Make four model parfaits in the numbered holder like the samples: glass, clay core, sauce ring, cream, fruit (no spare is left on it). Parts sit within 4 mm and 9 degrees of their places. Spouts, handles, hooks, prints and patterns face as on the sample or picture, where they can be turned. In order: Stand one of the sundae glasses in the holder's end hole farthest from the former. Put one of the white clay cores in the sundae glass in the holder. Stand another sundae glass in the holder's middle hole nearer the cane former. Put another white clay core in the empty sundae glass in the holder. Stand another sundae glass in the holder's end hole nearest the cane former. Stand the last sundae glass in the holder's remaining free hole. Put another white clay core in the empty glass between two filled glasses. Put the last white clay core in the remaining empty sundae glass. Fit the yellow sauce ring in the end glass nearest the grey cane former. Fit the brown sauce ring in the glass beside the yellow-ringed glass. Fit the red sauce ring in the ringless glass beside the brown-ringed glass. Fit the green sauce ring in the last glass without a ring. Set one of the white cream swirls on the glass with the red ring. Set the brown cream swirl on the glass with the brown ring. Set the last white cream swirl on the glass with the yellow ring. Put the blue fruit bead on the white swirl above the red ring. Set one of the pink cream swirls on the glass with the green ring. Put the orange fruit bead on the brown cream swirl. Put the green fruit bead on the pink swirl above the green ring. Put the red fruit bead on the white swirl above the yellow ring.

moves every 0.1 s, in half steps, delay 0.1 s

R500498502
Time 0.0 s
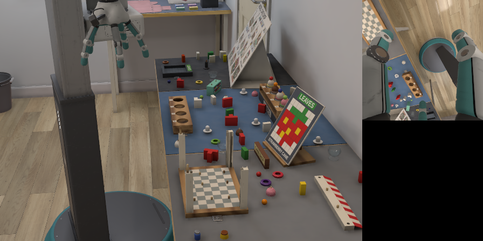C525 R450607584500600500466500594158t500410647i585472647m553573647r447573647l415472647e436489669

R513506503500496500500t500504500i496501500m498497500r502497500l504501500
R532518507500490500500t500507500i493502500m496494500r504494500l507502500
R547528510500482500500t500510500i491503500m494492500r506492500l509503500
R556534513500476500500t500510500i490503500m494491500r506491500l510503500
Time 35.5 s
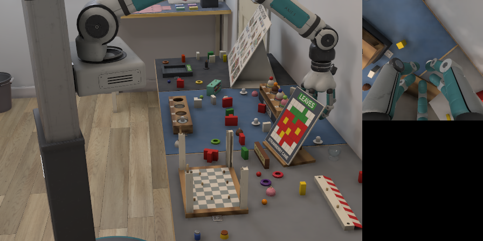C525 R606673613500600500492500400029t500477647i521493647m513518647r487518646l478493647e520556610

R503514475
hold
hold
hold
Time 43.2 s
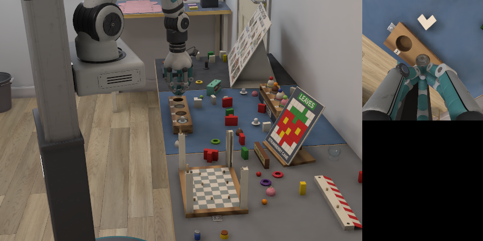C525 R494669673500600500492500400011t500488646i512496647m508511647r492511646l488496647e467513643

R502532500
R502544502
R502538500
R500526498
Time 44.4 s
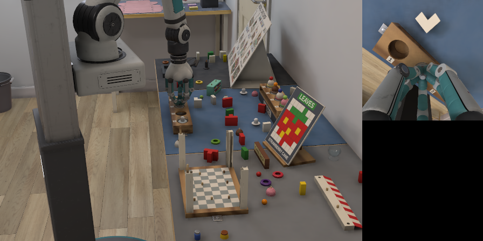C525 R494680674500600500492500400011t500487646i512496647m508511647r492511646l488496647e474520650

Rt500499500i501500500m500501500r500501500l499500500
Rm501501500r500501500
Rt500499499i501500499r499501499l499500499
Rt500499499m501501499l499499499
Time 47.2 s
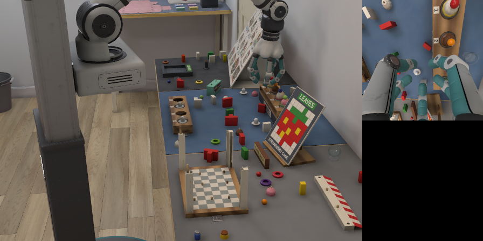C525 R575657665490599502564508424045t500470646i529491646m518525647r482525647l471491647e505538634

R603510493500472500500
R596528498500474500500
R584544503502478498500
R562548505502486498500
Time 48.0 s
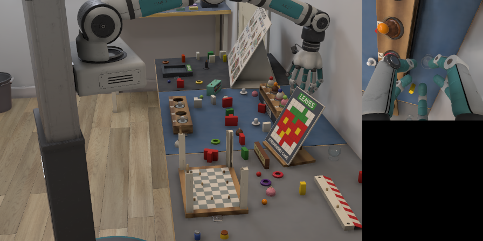C525 R605669666489599500580509441045t500470646i529491646m518525647r482525647l471491647e520571636

R498496498500500498500
hold
R500500498
R504518499500492500500
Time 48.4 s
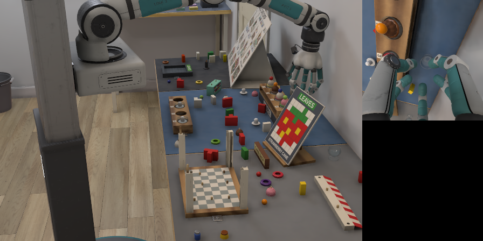C525 R605669666490599500581508441045t500470646i529491646m518525647r482525647l471491647e520571636

R506538499500482500500
R504552499500484500500
R502556500
R500544498
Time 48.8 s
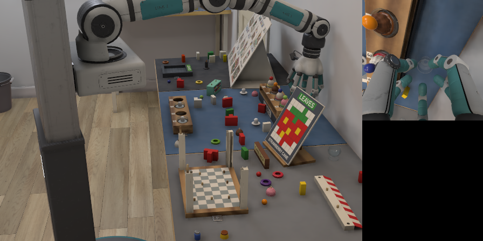C525 R606678666489599499586509449045t500470646i529491646m518525647r482525647l471491647e522581637

R498528498
R497510497
R497504497502498500500
hold
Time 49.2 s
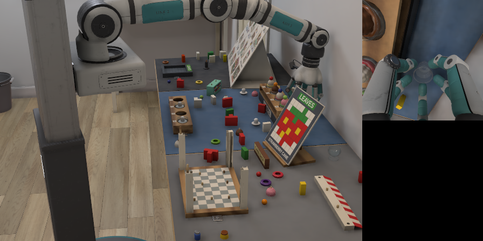C525 R606684666489599499586508449045t500470646i529491646m518525647r482525647l471491647e522584637

R498498498500500500500
hold
R498498498m499499500r501499500l501500500
Rt500504500i496501500m497496500r503496500l504501500
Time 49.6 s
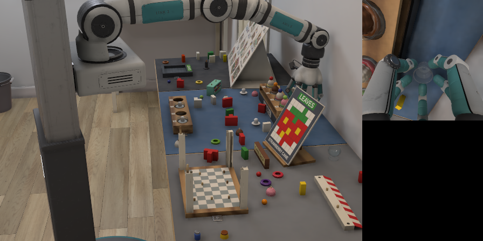C525 R606684666489599499586509450045t500470646i529491646m518525647r482525647l471491647e522585637

Rl505501500
Rt500504500i496501500m497496500r503496500l505501500
Rt500504500i496501500m497496500r503495500l505502500
Rt500499500i500500501m500499500r503495500l502501500
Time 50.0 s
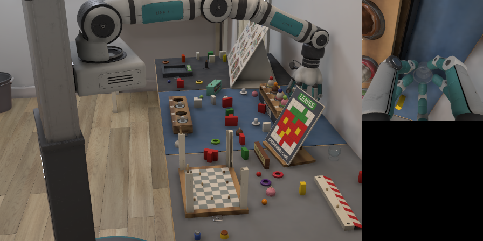C525 R606684666489599499586509450036t500474647i526491647m515521647r485521647l476492647e522585637

Rt500502499i496501499m497496498r503496498l504502498
Rt500506497i491503496m494492495r505493495l509503495
Rt500508496i489504494m493491494r506492494l511504494
hold
Rt500507497
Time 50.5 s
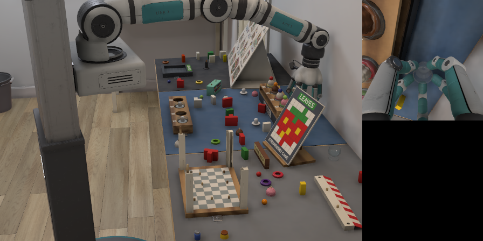C525 R606684666489599499586509450034t500475646i525492646m515520646r486520646l477492646e522585637

Rl509503496
Rt500506498
hold
hold
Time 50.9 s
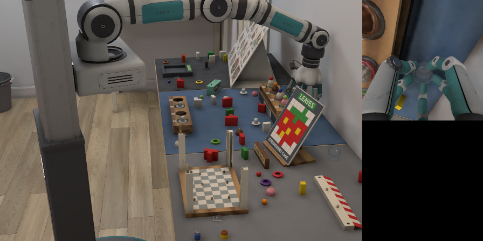C525 R606684666489599499586509450034t500475646i525492646m515520646r486520646l477492646e522585637

hold
hold
R495496497
hold
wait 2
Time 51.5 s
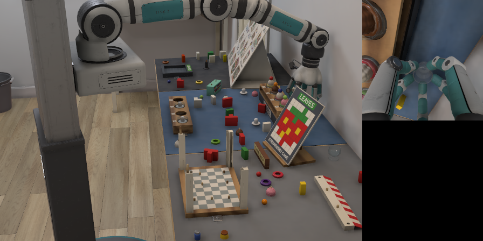C525 R606683666489599499586509450034t500475646i525492646m515520646r486520646l477492646e522584637

R500474498
R498448498
R488420502
R475406507
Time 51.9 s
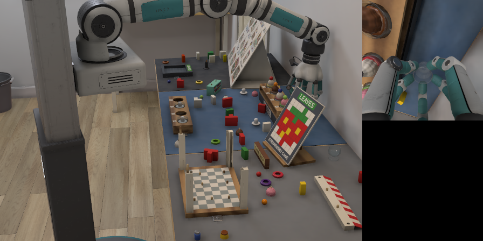C525 R605674666490599499586509450034t500475646i525492646m515520646r486520646l477492646e521575637

R460400515500498500500
R445410518500496500500
R429424523500494500500m495491496r505492496
R416440526500492500500
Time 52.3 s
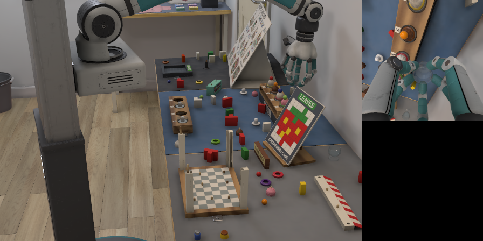C525 R596657670490600499587508451034t500475646i525492646m515520646r486520646l477492646e513551638

R403460525500492502500
R396478522500492502500
R394496518500490502500
R394506518500490502500
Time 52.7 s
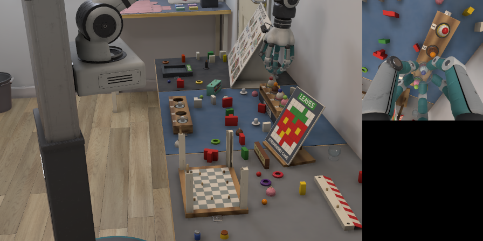C525 R572650676490600498590508458034t500475646i525492646m515520646r486520646l477492646e500534639

R394512518500492502500
R393514517500492500500
R393516515500490500500
R395516516500490502500
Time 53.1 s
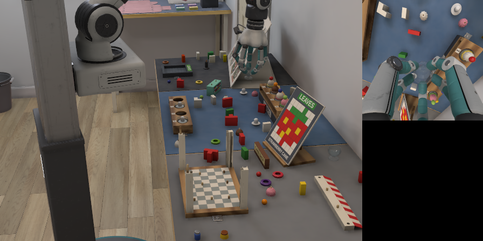C525 R552653680491600498593508463034t500475646i525492646m515520646r486520646l477492646e489525641

R395518516500490502500
R395520516500490500500
R395522514500492500500
R397524514500492502500
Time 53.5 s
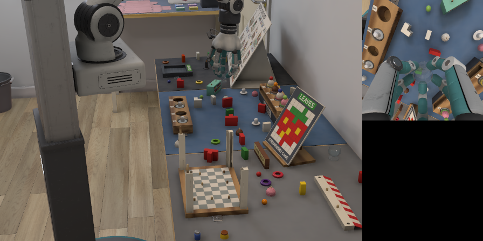C525 R530658684491600497595508470034t500475646i525492646m515520646r486520646l477492646e480519643

R397526514500492502500
R397528514500494500500
R399528513
R404526512500498502500
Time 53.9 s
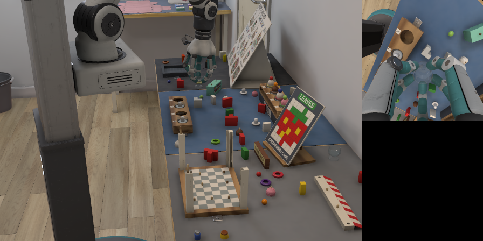C525 R505665687491600496597507475034t500475646i525492646m515520646r486520646l477492646e472518648

R422522510
R444516506
R469508500
hold
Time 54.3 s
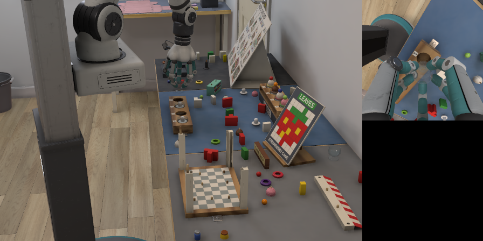C525 R493669689491599496597508476034t500475646i525492646m515520646r486520646l477492646e469518651

R500498498
Rt500507497r504491496l509505496
hold
hold
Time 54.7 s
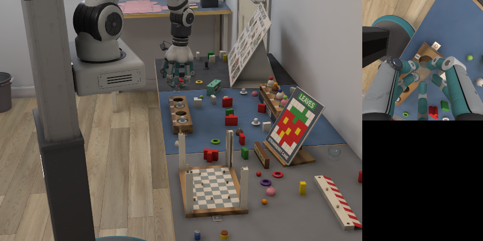C525 R492669689490599496597508475034t500475646i525492646m515520646r486519646l477492646e469518651

R502516498
R502536498
R502546498
R502542500
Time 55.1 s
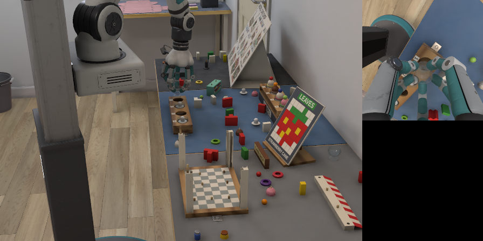C525 R493675689490599496597509476034t500475646i525492646m515520646r486519646l477492646e472522655

R500530498
R497518497
R497512497
R500510498
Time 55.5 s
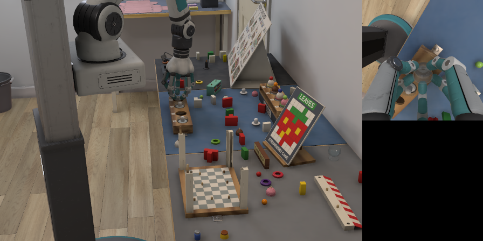C525 R493681689490599496597509475034t500475646i525492646m515520646r486519646l477492646e474525658

Rm495492497r505492496
R500500498
hold
hold
R500498498t500504498i495502498m498496498r503496498l505502498
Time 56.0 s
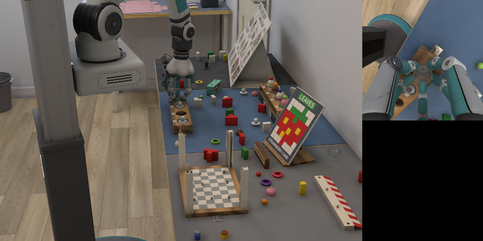C525 R493681689490599496597508476034t500474646i525492646m515520646r486520646l477492646e475526659

Rt500499500i499500500m500499500r500499500l501500500
Ri501500500m500501500r499500500l499500500
Rt500499500m500501500r499501500
R498498498i501500500m501501500l499500500
Rt500499500i501500500m501501500r499501500
Rt500495500i505499500m504505500r497504500l495499500
Rt500495500i506498500m505507500r496505500l493499500
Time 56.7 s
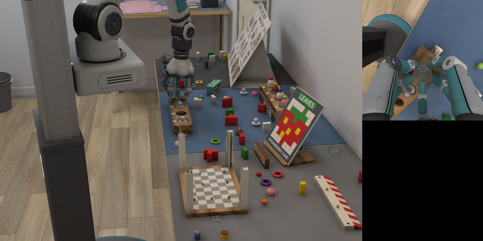C525 R493681690490599496597508476039t500471646i527491646m516522646r484522647l474491647e474526659

Ri505499500m506507500r497505500l494499500
R499496496t500501500i500500501m503504500r499501500l499500500
R499482496t500501500i498501500
R499466496m499499501
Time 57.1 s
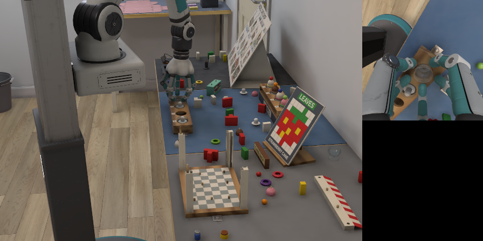C525 R493681689490599496597508476049t500469646i531490647m520528646r481526647l469490647e474525658

R503450493500502500500m498498500
R510440488
R529438473500502500500
R546440458500504500500m499499500
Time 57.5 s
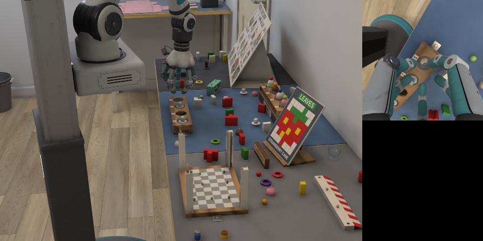C525 R496668687490599496596508474047t500469646i530490646m519526646r482525647l471490647e470517649

R561446442500506500500
R569454432500506500500
R575460429500504500500
R577462429500504498500
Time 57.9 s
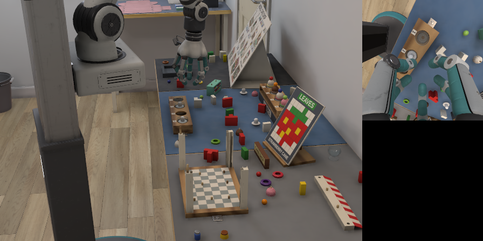C525 R510658673490599497595509471046t500469646i530490646m518525646r482525647l471490647e472513637

R577462429498506498500
R576462427498506500500
R576464427500506498500
R576464427499506496500
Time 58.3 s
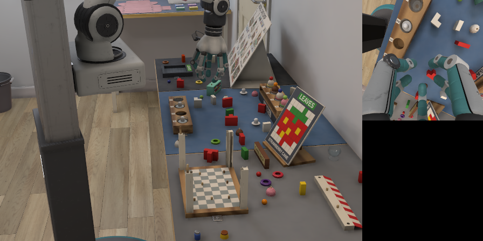C525 R527650658490599498594509466046t500469646i530490646m518525646r482525647l471490647e474511628

R577464429499506496500
R577464429501508496500
R577468429501508496500
R578472426499506496500
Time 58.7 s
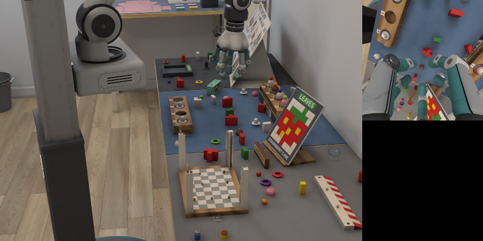C525 R542644645492600499592507462046t500469646i530490646m518525646r482525647l471490647e478511621

R581476428499506496500
R581478428499506496500
R583482427499506496500
R583486427499506496500
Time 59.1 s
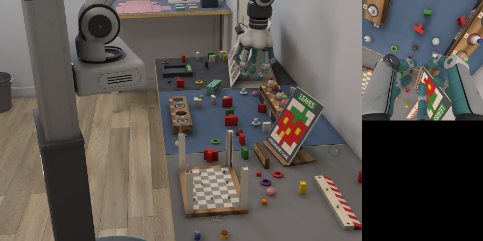C525 R562639628495600499590505458046t500469646i530490646m518525646r482525647l471490647e485515616

R583486429501506494500
R583486429501506494500
R583486429
R583488429499504496500
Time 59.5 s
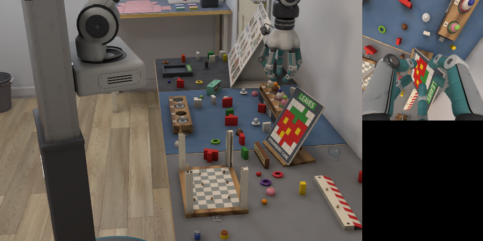C525 R581636612497600500589502454046t500469646i530490646m518525646r482525647l471490647e495521610

R583488429499504496500
R581488430501504496500
R581492430
R581500430499500496500
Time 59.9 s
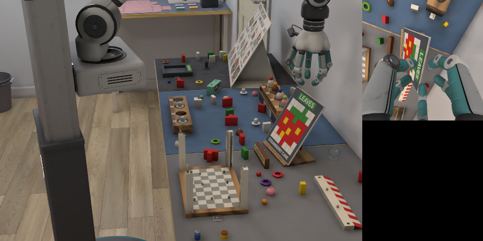C525 R599634597499600501588501452046t500469646i530490646m518525646r482525647l471490647e505532604

R574524433
R563550440
R540578457
R519596474
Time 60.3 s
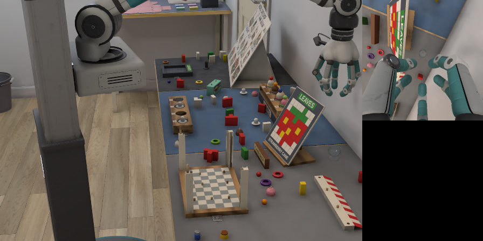C525 R613644585499600500588501452046t500469646i530490646m518525646r482525647l471490647e517550598

R505598487
R498588492
R495576497
R495564497
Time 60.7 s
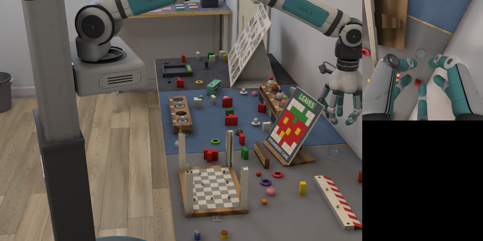C525 R614662582500600500588500452046t500469646i530490646m518525646r482525647l471490647e521561596

R496550499
R496538499
R498520498
hold
